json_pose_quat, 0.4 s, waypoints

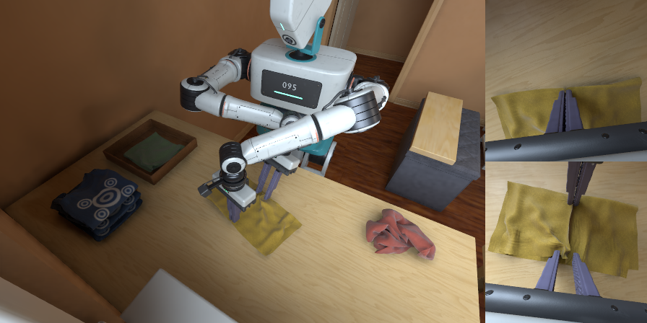R 392 37 19, 35 -12 -93, -31 -95 0, 27. L 519 -4 17, 0 -1 -100, -31 -95 1, 2. Base. Camera 881 220 690, -62 -33 -71, -47 88 0
{"right": {"position": [0.392, 0.037, 0.019], "rotation": [0.032, 0.970, -0.154, 0.187], "gripper": 0.027}, "left": {"position": [0.519, -0.004, 0.017], "rotation": [0.004, 0.988, -0.155, 0.000], "gripper": 0.002}, "base": [0.000, 0.000, 0.000]}

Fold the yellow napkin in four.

{"right": {"position": [0.392, 0.036, 0.019], "rotation": [0.032, 0.970, -0.153, 0.186], "gripper": 0.017}, "left": {"gripper": 0.000}}
